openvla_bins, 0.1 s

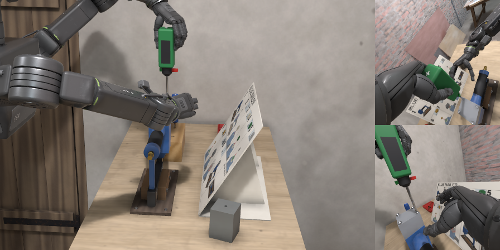R -36 -51 1304, -26 15 95, 89 -35 29, 68, tips 13 -1 104, 18 80 105, 4 80 105, -10 80 102, -24 81 89. L -53 -220 1323, -4 95 30, -82 -20 54, 32, tips 28 -18 103, 15 -65 105, 3 -60 104, -10 -56 101, -23 -61 92. Base. Camera 1463, 2 -94 -34

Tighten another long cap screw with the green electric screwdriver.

128 128 128 128 128 128 217 128 128 128 128 128 128 128 128 128 128 128 128 128 128 128 128 128 128 128 128 128 56 128 128 128 128 127 129 128 128 128 128 128 128 128 128 128 128 128 128
